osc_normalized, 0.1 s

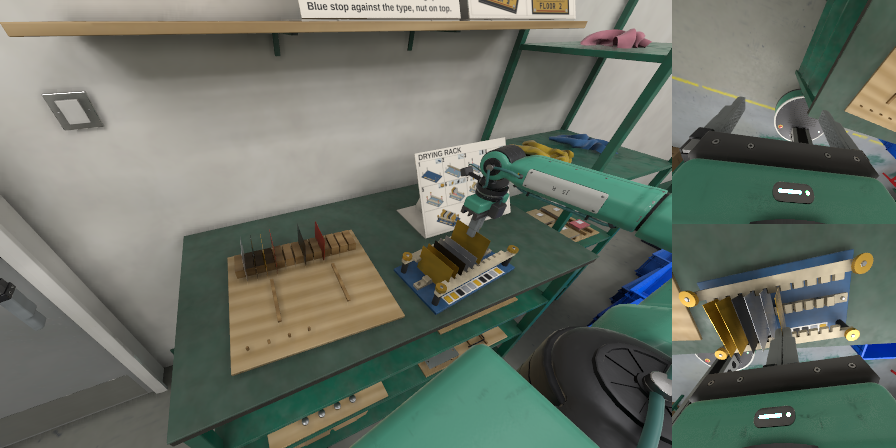R 398 -667 156, 0 0 -100, -6 -100 0, 0. L 553 287 264, 0 0 -100, 0 -100 0, 110. Base. Head -32 38. Camera 127 -47 624, 67 -41 -62, -53 -85 0

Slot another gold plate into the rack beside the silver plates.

[-0.006, 0.001, -0.013, 0.000, 0.000, 0.000, 1.00, 0.000, 0.000, 0.000, 0.000, 0.000, 0.000, -1.00, 0.000, 0.000, 0.000, 0.000, 0.000]
